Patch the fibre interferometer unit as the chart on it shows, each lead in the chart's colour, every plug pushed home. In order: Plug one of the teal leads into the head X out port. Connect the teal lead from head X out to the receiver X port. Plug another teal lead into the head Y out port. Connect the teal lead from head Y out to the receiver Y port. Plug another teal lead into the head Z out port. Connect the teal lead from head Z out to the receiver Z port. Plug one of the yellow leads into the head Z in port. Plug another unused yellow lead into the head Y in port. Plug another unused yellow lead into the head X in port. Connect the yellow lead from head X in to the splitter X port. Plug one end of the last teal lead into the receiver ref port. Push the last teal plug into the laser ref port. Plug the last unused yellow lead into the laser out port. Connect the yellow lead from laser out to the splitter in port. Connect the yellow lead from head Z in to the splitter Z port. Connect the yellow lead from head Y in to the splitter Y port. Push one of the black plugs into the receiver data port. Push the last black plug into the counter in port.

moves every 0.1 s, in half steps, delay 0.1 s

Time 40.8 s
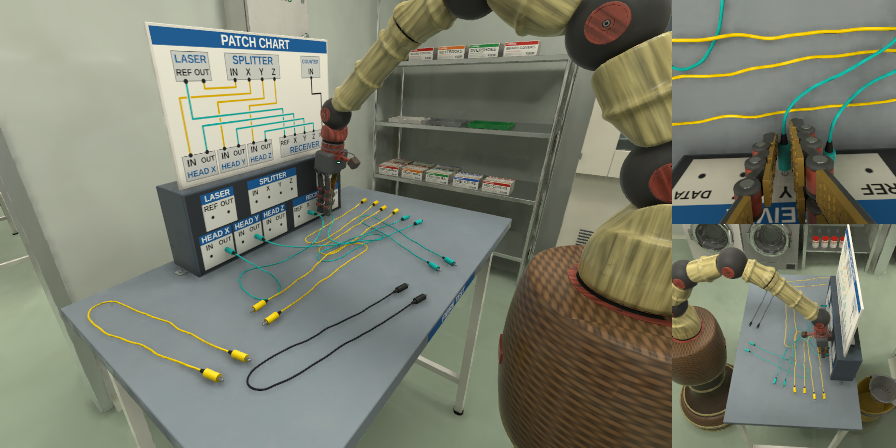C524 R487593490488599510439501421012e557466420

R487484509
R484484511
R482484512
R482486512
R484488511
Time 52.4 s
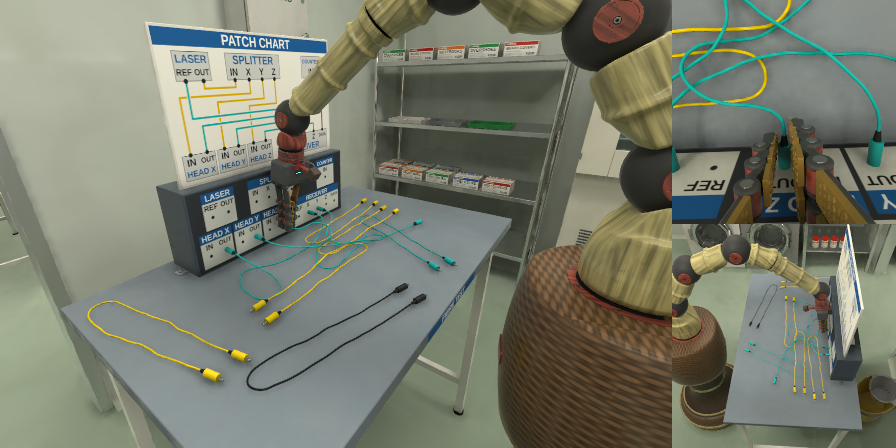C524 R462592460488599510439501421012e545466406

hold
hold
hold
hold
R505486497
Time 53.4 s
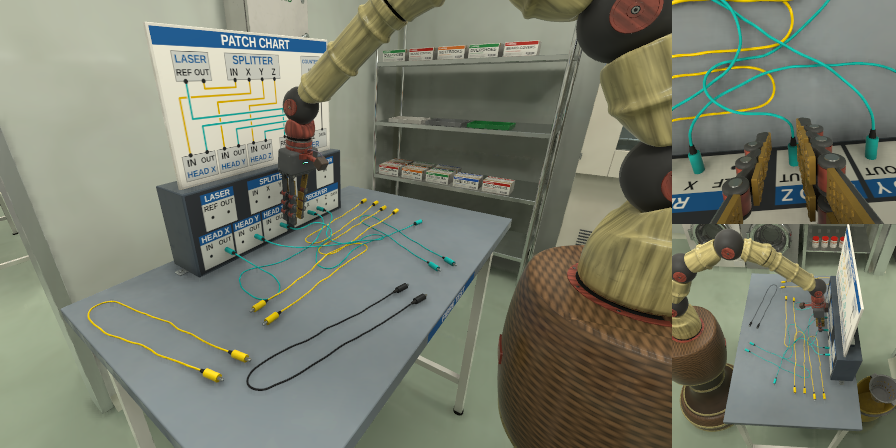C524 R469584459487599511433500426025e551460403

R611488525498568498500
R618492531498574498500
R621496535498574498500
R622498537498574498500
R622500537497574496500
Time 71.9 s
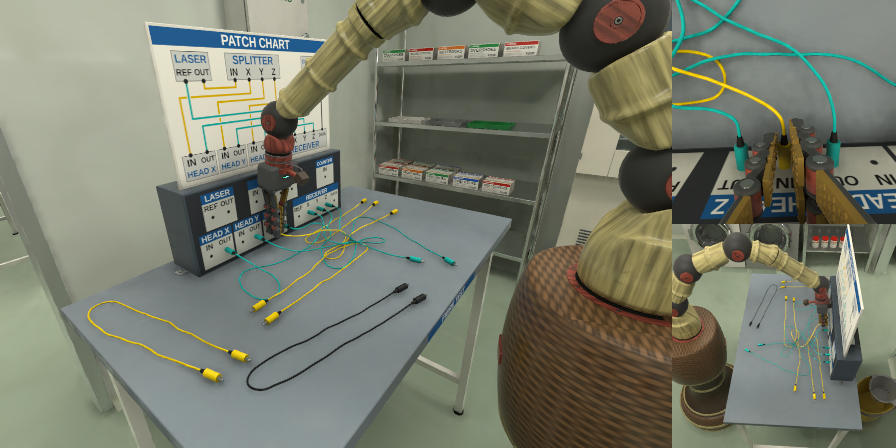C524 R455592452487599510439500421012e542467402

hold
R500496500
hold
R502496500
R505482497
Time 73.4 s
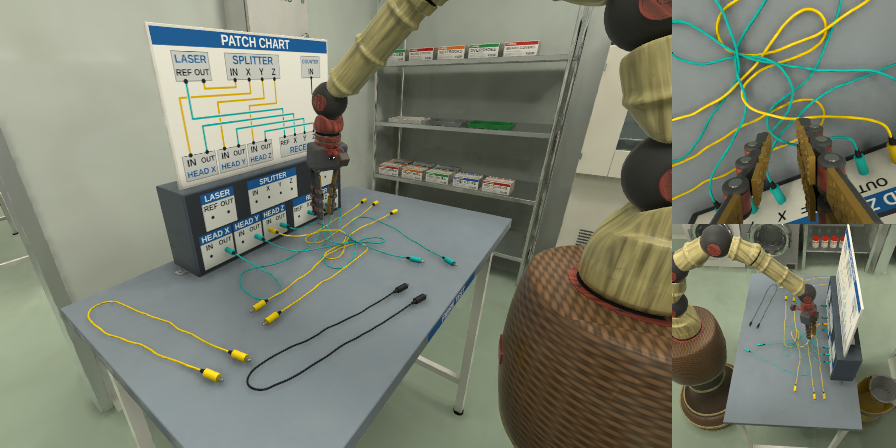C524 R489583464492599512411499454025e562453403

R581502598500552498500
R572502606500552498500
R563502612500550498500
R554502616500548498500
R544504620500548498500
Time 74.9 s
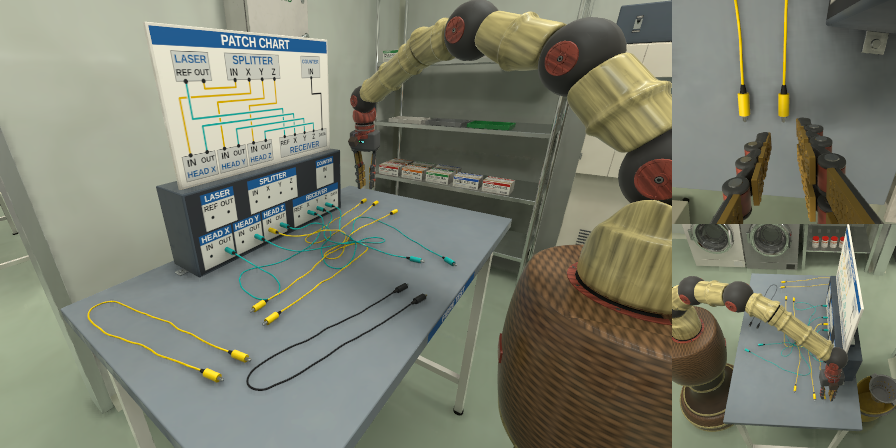C524 R521588536505599509413501549025e567482445

hold
R499498496
R490514482502502500500
R480536459504504499500
R478546453504504499500
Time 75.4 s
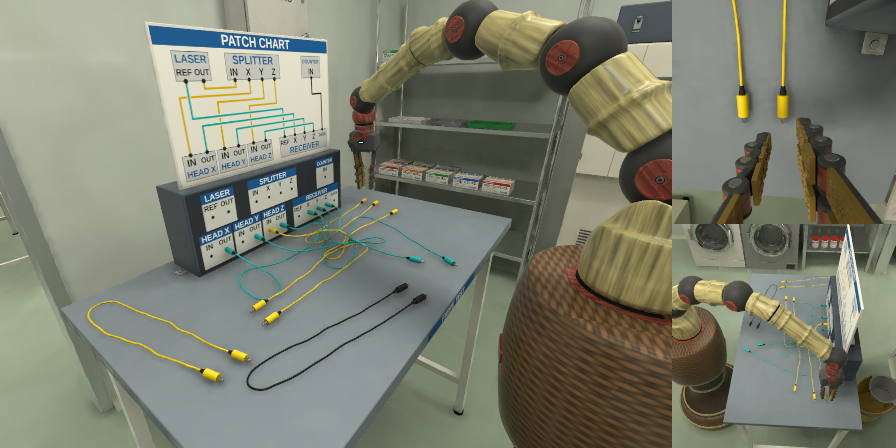C524 R520591534506599510414500550025e566481443

R483542465504502499500
R492534481
R498524492
R502510500
hold
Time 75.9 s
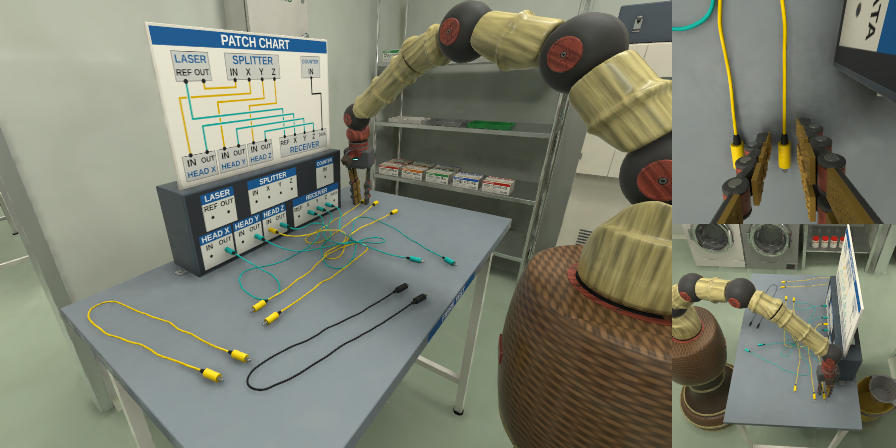C524 R516600528507599512414500551025e563483442

hold
R504502497500500500475
hold
hold
hold
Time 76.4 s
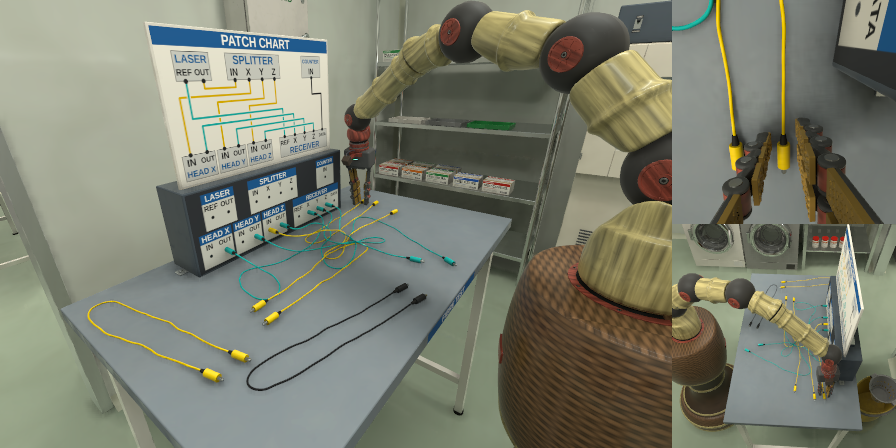C524 R516600528506599512414499551024e564483442

hold
hold
hold
hold
R503500495500500498500
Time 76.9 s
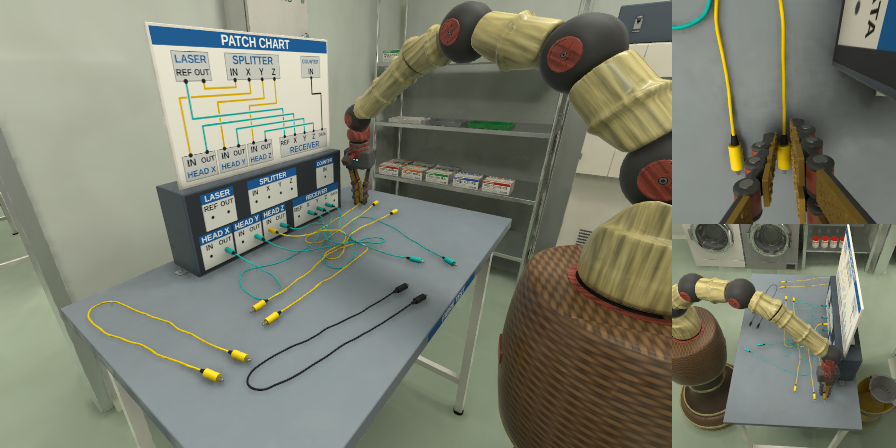C524 R516600529506599512414499551012e564483442

hold
R507492493
R513470483
R517444470502498500500
R515418450502492500500
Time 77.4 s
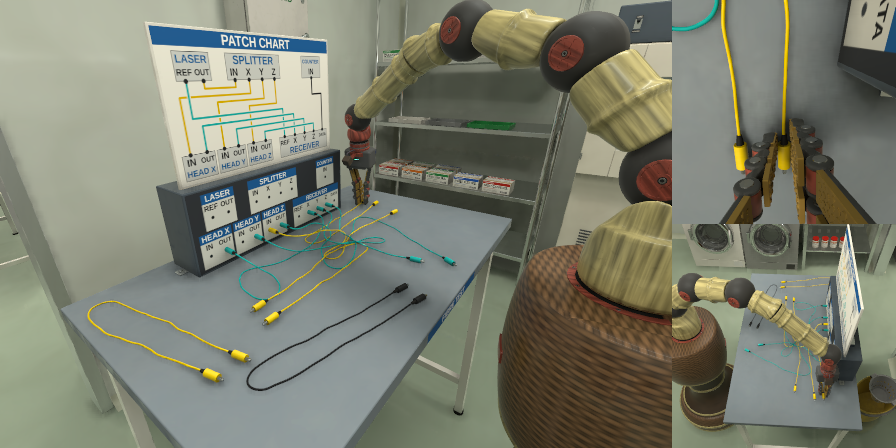C524 R518599527507599511414500552012e564481441

R506412427500484500500
R488414409498474498500
R468424398498464498500
R450438394498460498500
R439454390498458498500
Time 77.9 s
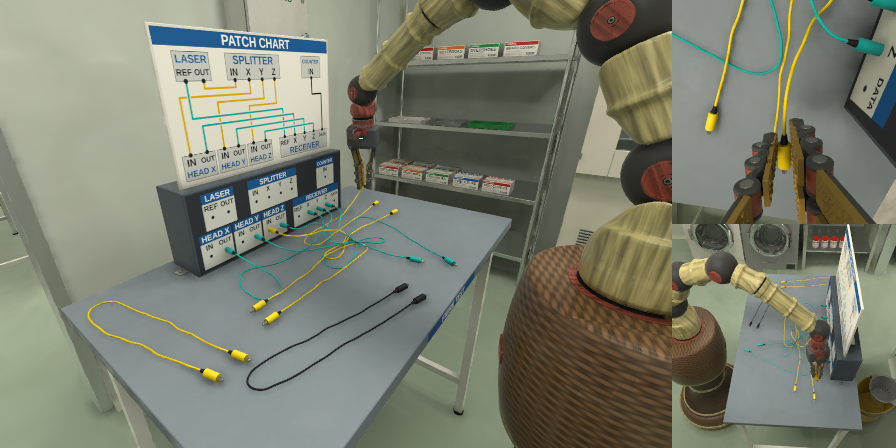C524 R515577505504599514405499531012e569457420

R431468389498454498500
R427478390498454498500
R424488393498454500500
R420496394500454500500
R416506396500454500500
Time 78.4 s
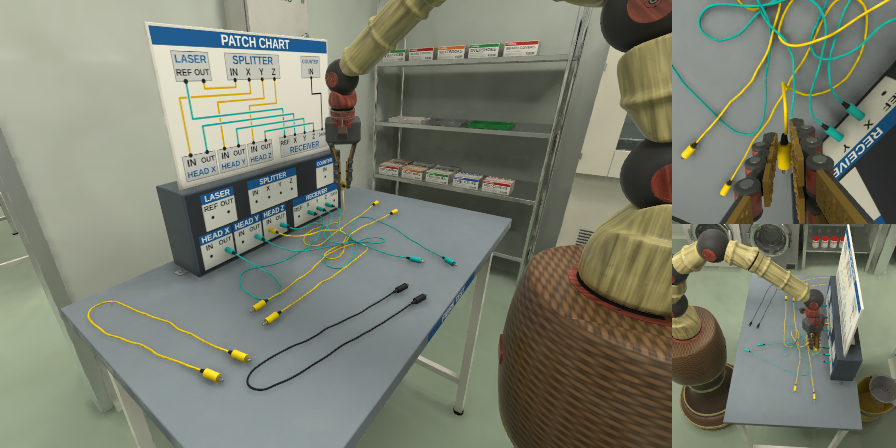C524 R498571480500599515400500495012e566452407

R415514399498454500500
R415522401498456502500
R416528405498456502500
R414534407498456502500
R413540411498456502500
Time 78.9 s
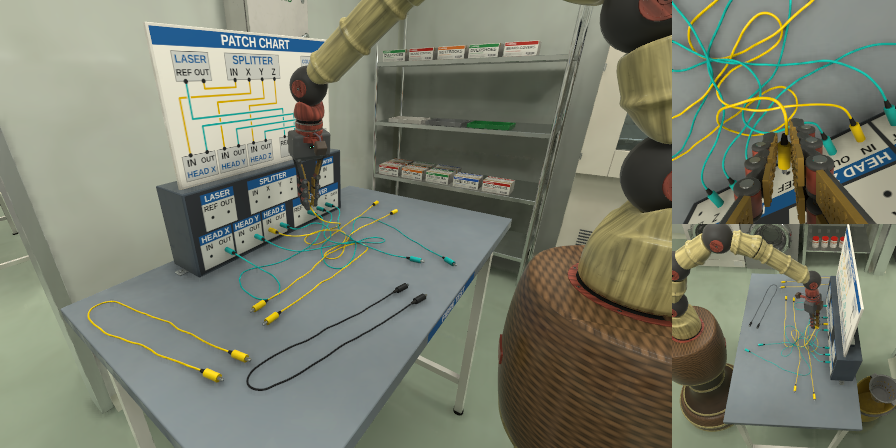C524 R475576454494599514411501455012e556453398

R412546418498456502500
R416548425498458502500
R425546440500464502500
R437538458500472502500
R453528479498484502500
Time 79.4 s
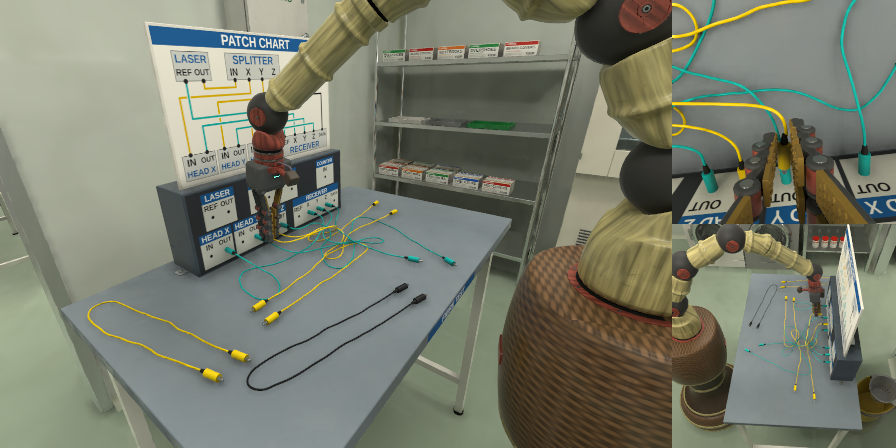C524 R452588434490599511433501426012e542463392

R470516494
R488506500
hold
hold
hold
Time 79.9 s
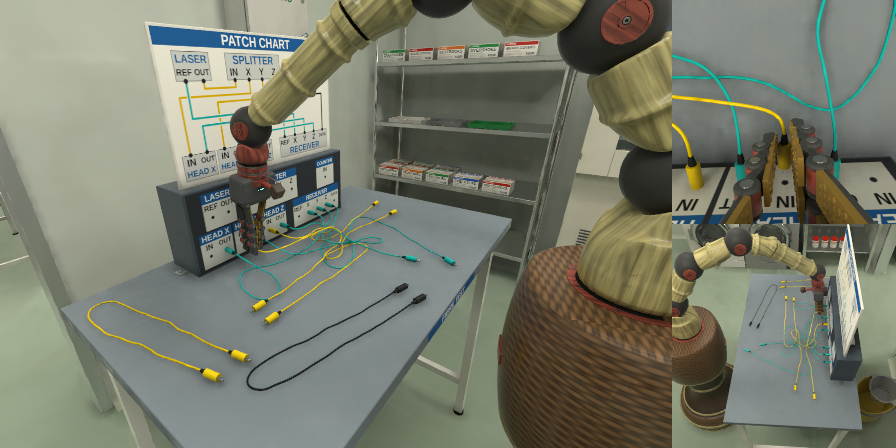C524 R445593431488599509439500421012e537469392

hold
R497496507500500502500
R494492509502500502500
R492490512
R490490510
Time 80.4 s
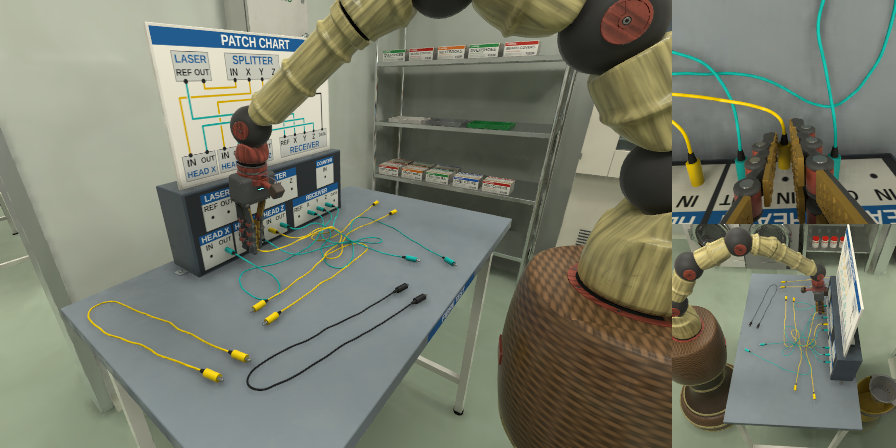C524 R444593432488599510439501421012e536469392

R488490511500500502500
R487490515501500504500
R487490515
R486490513
R486490513
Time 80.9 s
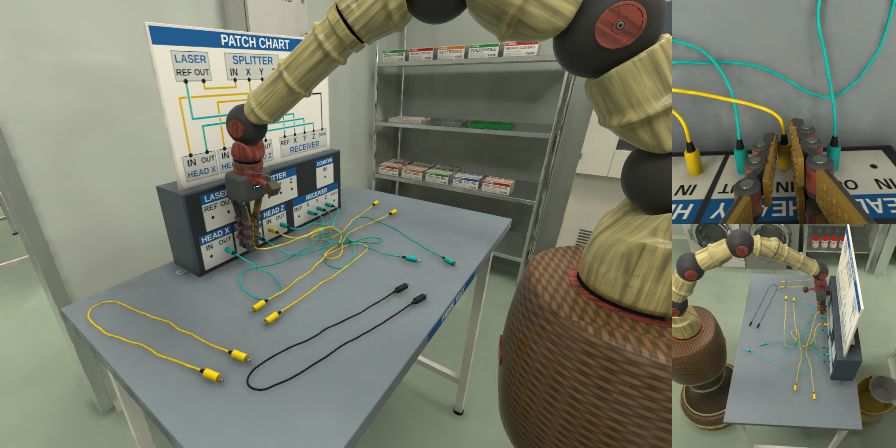C524 R442592433488599509439500421012e535471394

R492492510
R497494505
R500496502503500504500
hold
hold
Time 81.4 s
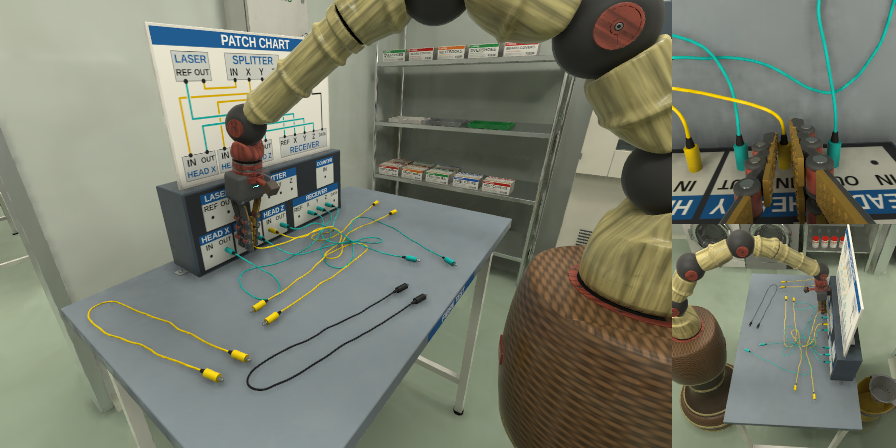C524 R441592434488599510439501421012e535471394

R502496502500500500500
hold
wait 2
R504496501
hold
hold
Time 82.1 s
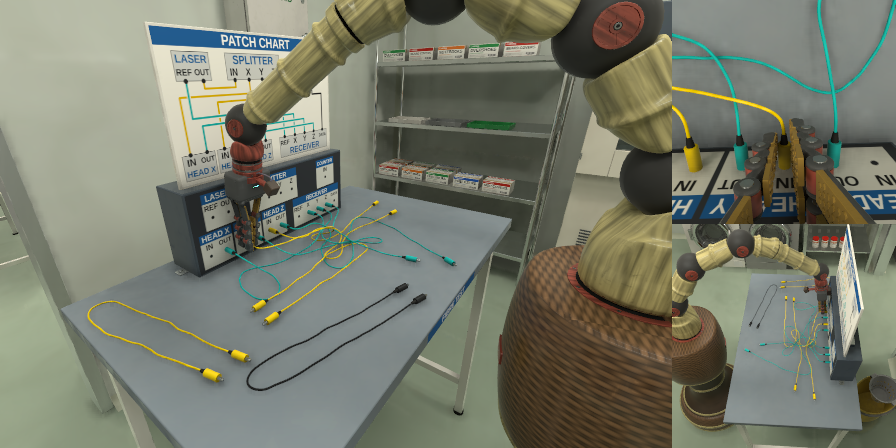C524 R441592434488599510439501421012e535471393

hold
R504496499500500500513
hold
hold
hold
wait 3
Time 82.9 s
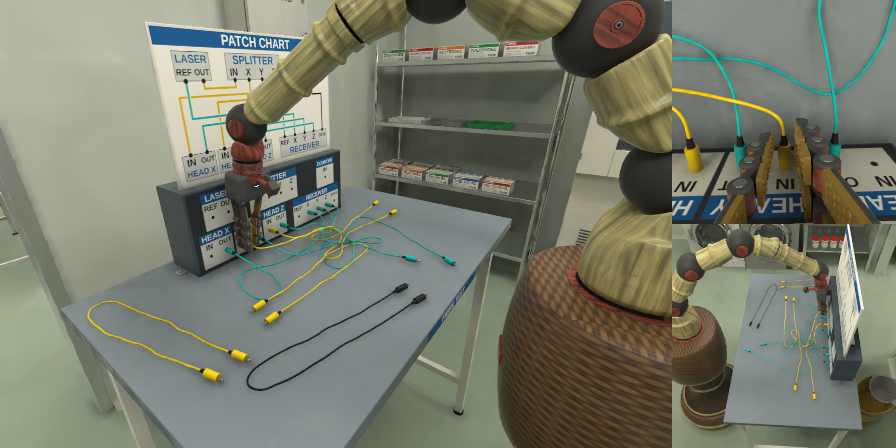C524 R441592434488599510439501421024e535470393

hold
R502492502
R508474498
R513458491500498502500
R523456471498484500500
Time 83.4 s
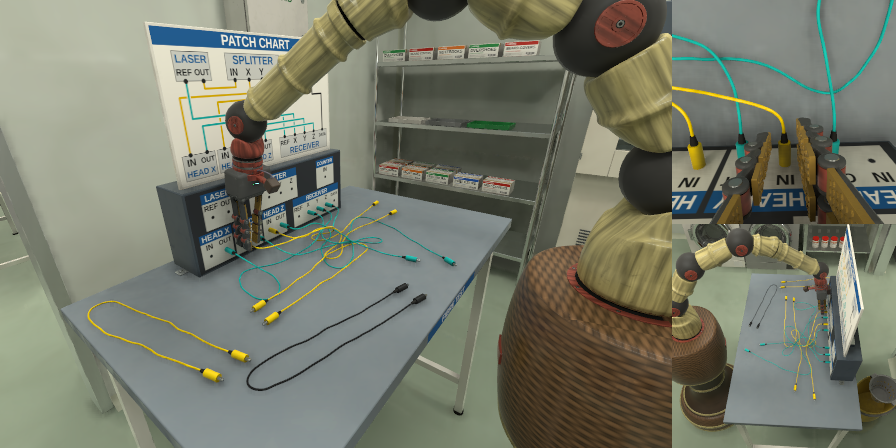C524 R442589433488599510439501420025e536469393

R530466447498466498500
R528476427500444498500
R524484414500426498500
R522492406497414496500
R520498404497412496500
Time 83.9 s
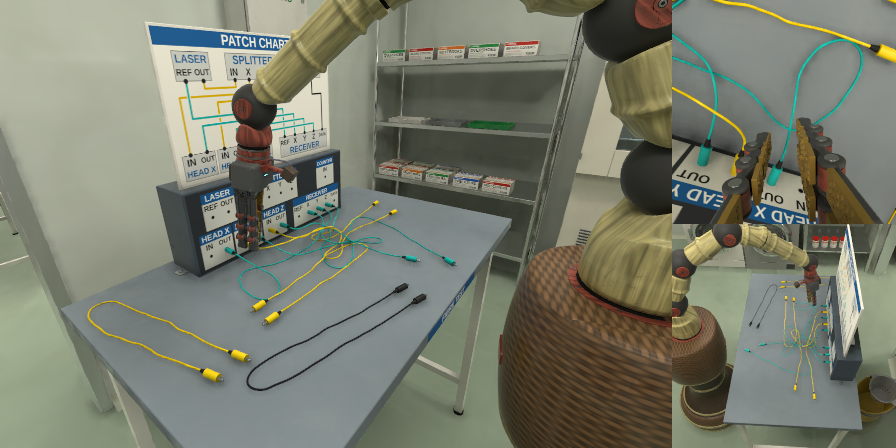C524 R448583416485599504481501402025e543460386

R517504401499410496500
R517506401499412496500
R517508403499418496500
R517512411500428498500
R514514428500450498500
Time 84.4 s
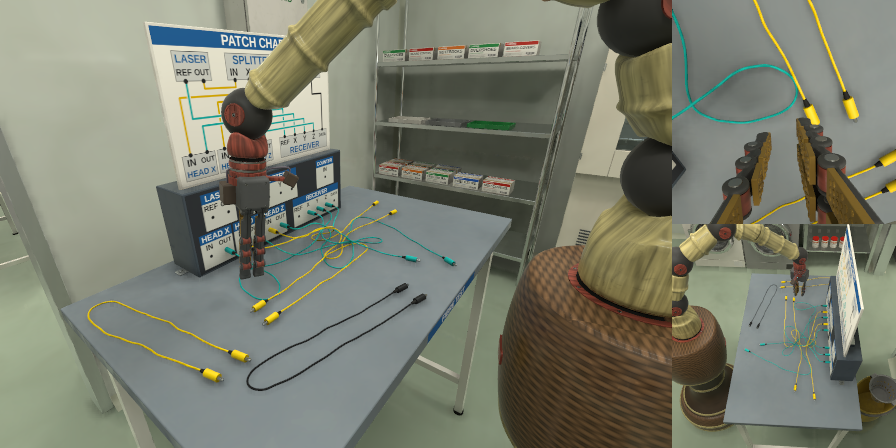C524 R452585390490599494556501417025e544457377

R512512449498472498500
R509506474
R505498493498498500500
hold
hold
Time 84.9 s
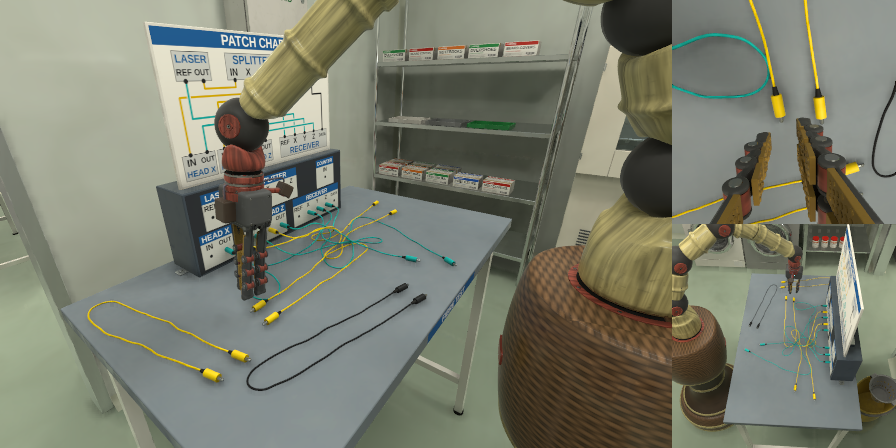C524 R453587380492599492571500429025e544457373

hold
R505502503500498500500
R514520520502488500500
R524542538504480497500
R526550540504480497500
R518546529504486499500
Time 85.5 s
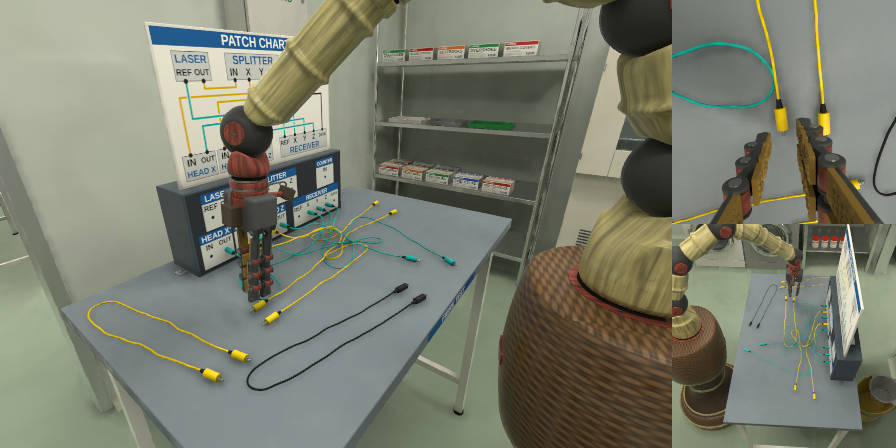C524 R456594385494600493577500436025e542461376

R511534514502492500500
R507520503
R502508502
hold
hold
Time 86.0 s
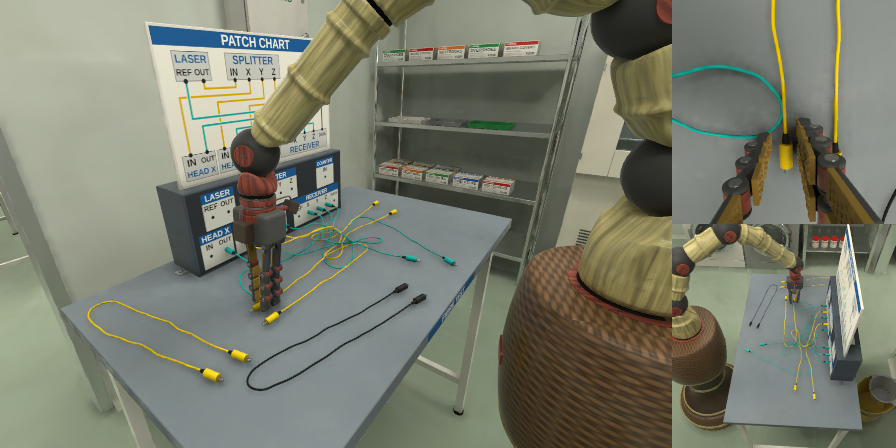C524 R457600388495600494580500440025e540463377

R504504499
R506504499500500500475
R506504499
hold
hold
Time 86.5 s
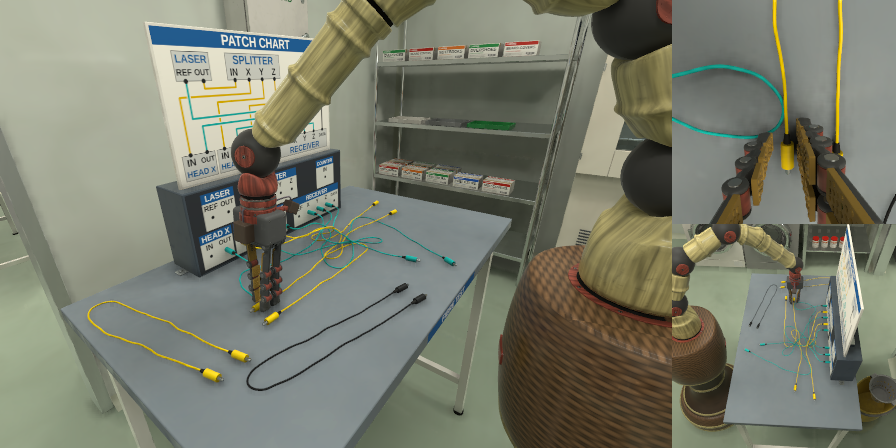C524 R457600388494600494580501441025e540463376

hold
hold
hold
hold
hold
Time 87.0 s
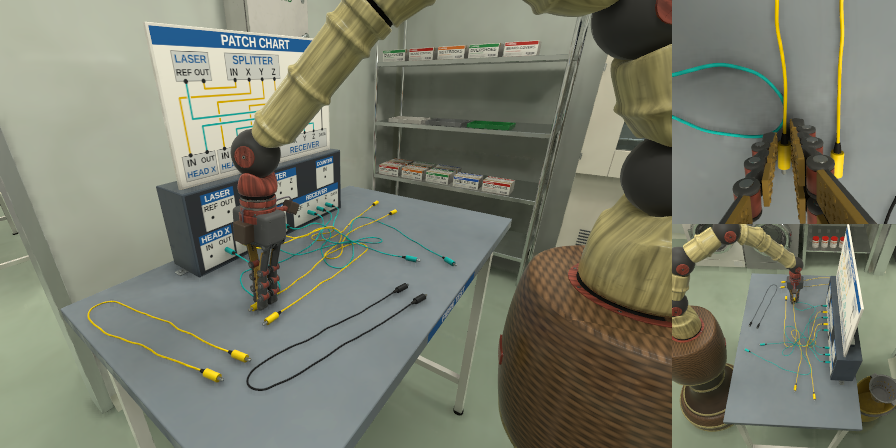C524 R457600388494600495580501441012e540463376

hold
R506498499
R502474502498506498500
R495446507498516498500
R485428517498540502500
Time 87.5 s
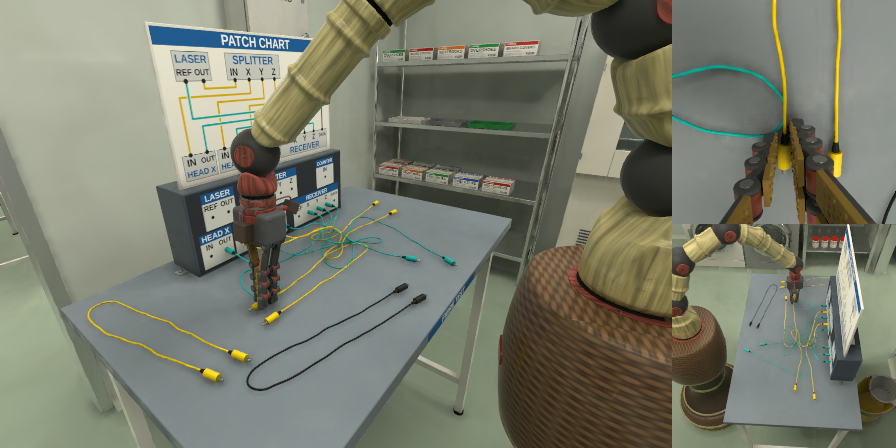C524 R457597388495600494579500438012e542461377

R481434526498566502500
R476452533496582503500
R471468536496588503500
R465482540499590504500
R463496540501592506500
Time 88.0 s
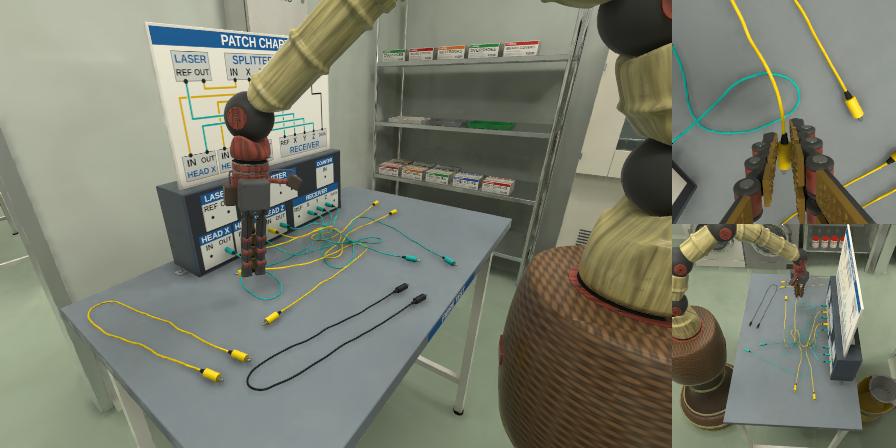C524 R450585396489599497524500403012e543458379

R458510543501592506500
R452518546501588506500
R447526551503580505500
R447530551503566504500
R455524542503540504500
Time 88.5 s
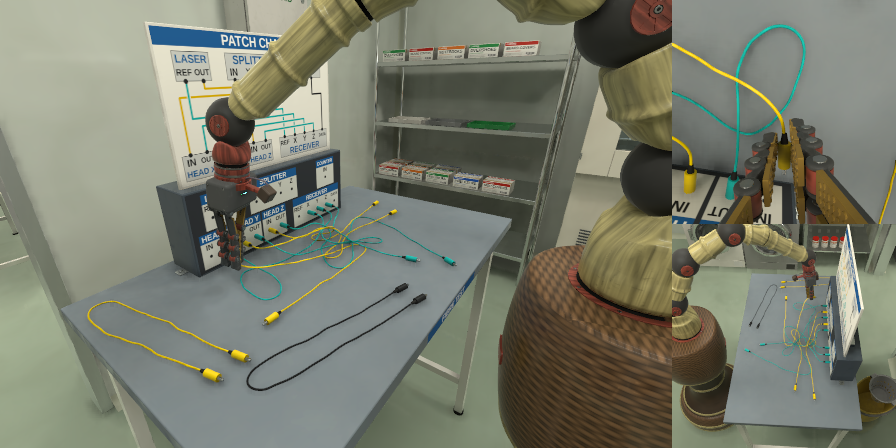C524 R437590408488599508449500414012e533469382

R467514529
R485502515
R497496505500500502500
hold
hold
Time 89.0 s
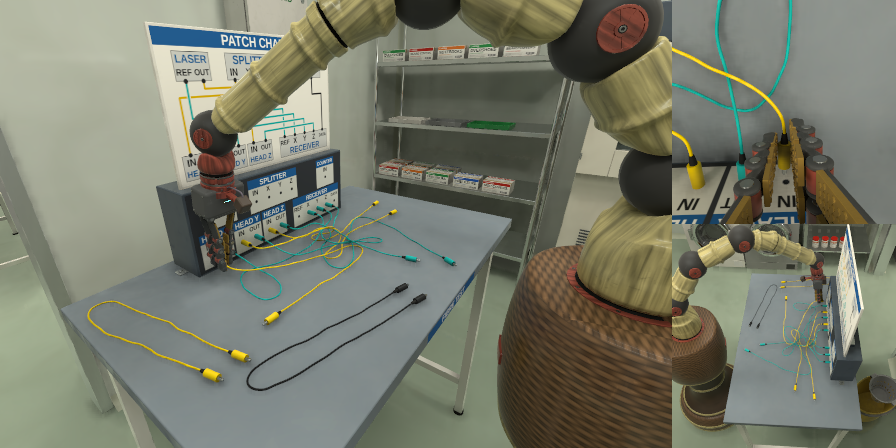C524 R431593413487599510439500421012e530473384

R497498505
R491498508
R490496510500500502500
R492492510
R493488507
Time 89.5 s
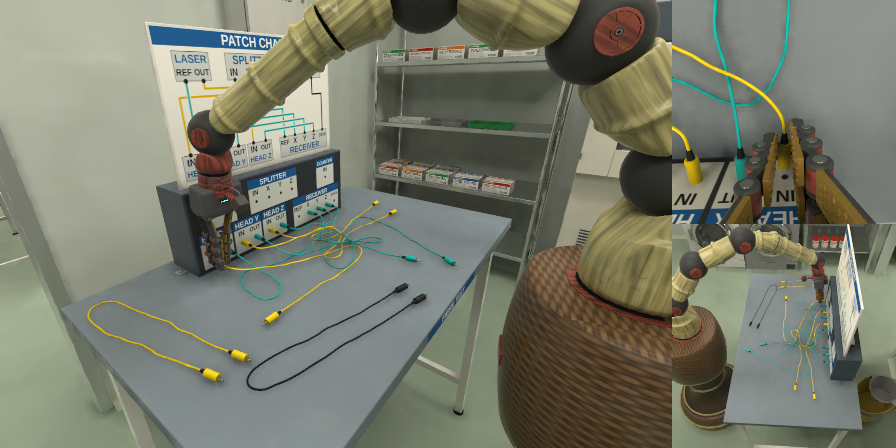C524 R429593415487599510439500421012e529475384

R493488507502500502500
R492486510
R490486510
R486486513503500505500
R485486515
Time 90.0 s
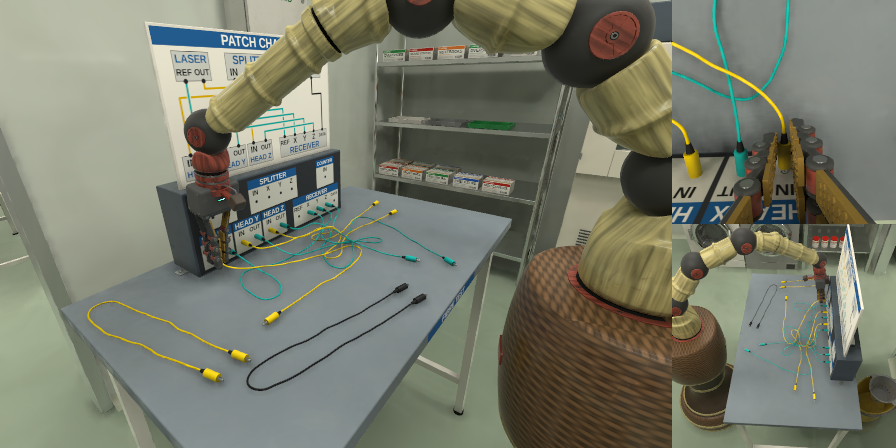C524 R428593415488599510439501421012e527476385

hold
R486488513
R490492510
R495494507501498506500
hold
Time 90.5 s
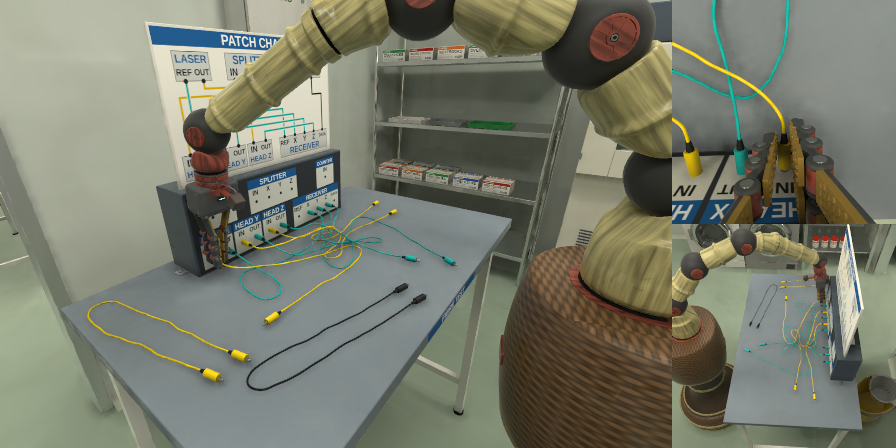C524 R428592415488599510439501421012e527477385

R495494507503500504500
hold
hold
R499496504500500502513
R502498502500500500500
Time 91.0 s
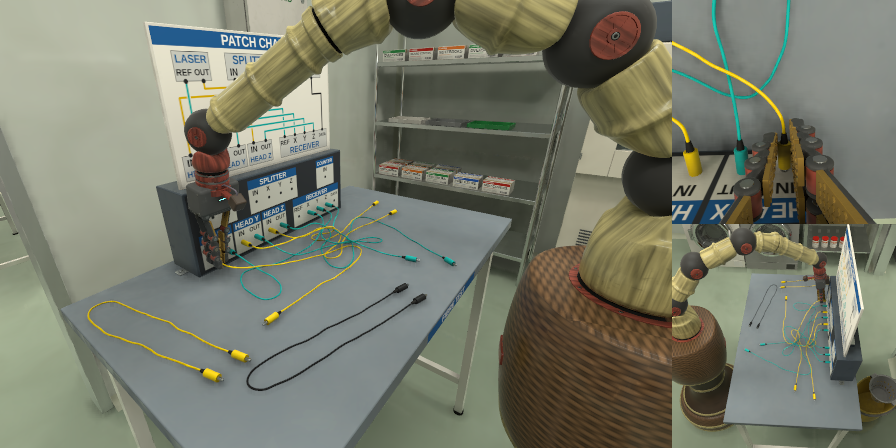C524 R428592415488599510439501421012e527476385

hold
R504498501
hold
hold
hold
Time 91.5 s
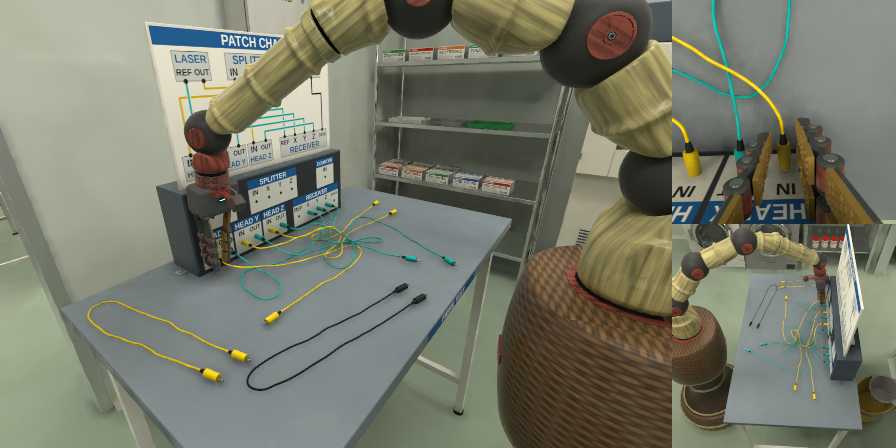C524 R428593416488599510439501421025e528476385

hold
R502498500
hold
hold
hold
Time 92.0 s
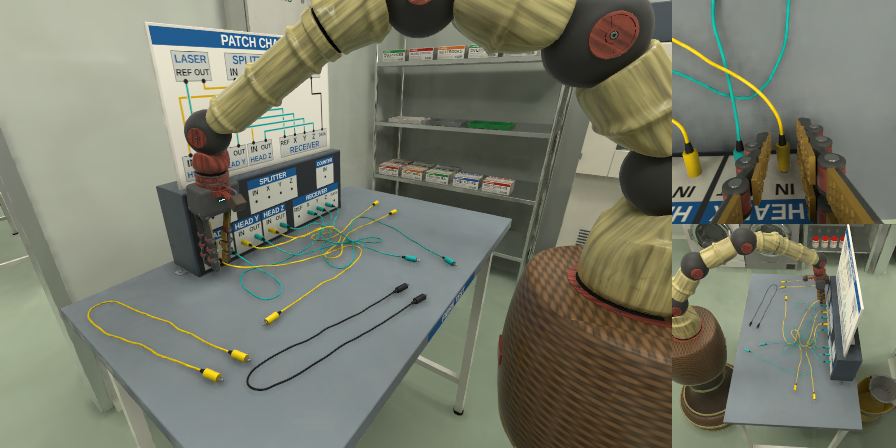C524 R428593415488599510439501421025e528476385

hold
hold
R504496501
hold
hold
R504496501
hold
hold
hold
R503498504498500500500
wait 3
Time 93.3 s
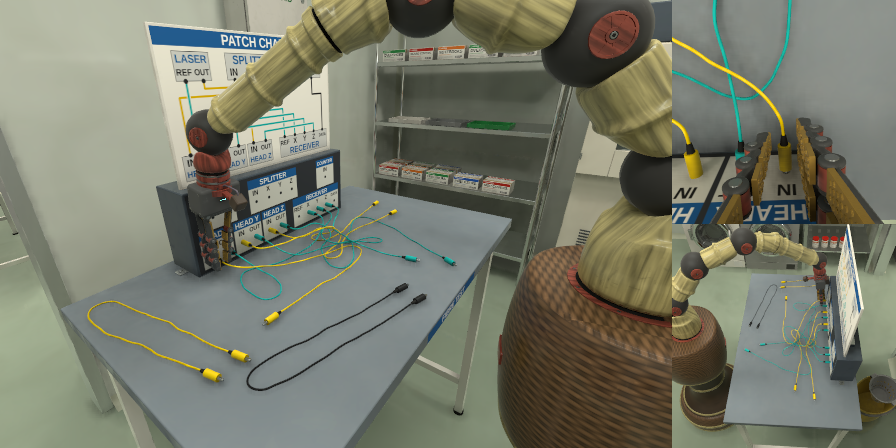C524 R428593416488599510439500421025e528476385

R504496501500500502475
hold
R502496502500500500500
hold
hold
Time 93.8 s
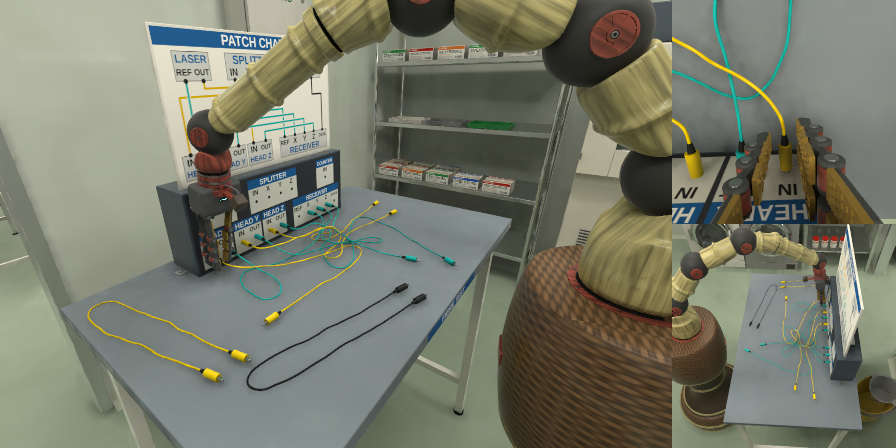C524 R428593416487599510439500421023e528475385

hold
R504496501
hold
hold
hold
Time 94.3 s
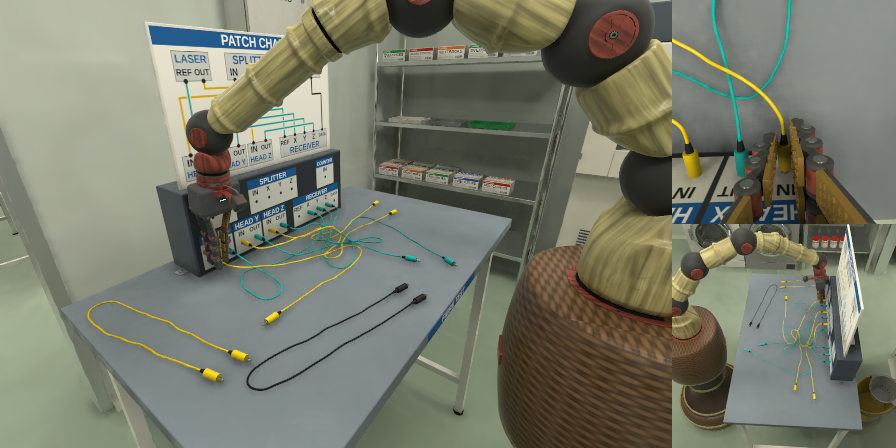C524 R428593416487599510439500420011e528476385

hold
R502492502
R502490502502502502500
R497488505
R494486509503500504500
R492486512
R488486513
